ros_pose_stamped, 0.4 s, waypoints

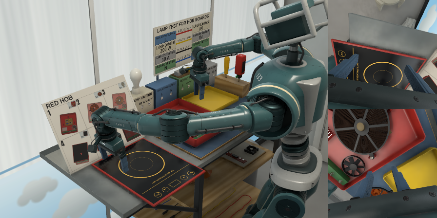R 466 -304 134, -1 -1 -100, 75 -66 0, 44. L 558 340 121, -6 -17 -98, 94 -35 0, 110. Base. Camera -119 1390 986, 37 -81 -46, -91 -41 0
right_pose: {position: {x: 0.4664, y: -0.3036, z: 0.1339}, orientation: {x: 0.912, y: 0.410, z: -0.006, w: 0.002}}
right_gripper: {position: 0.0438}
left_pose: {position: {x: 0.5576, y: 0.3395, z: 0.1214}, orientation: {x: 0.817, y: 0.569, z: -0.073, w: 0.053}}
left_gripper: {position: 0.1100}
base: {forward: 0.0000, left: 0.0000, turn_left: 0.000}

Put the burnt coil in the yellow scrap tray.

right_pose: {position: {x: 0.5185, y: -0.1972, z: 0.1102}, orientation: {x: 0.818, y: 0.575, z: -0.006, w: 0.002}}
left_pose: {position: {x: 0.5577, y: 0.3396, z: 0.1218}, orientation: {x: 0.817, y: 0.569, z: -0.073, w: 0.053}}
base: {forward: 0.0001, left: 0.0000, turn_left: 0.000}
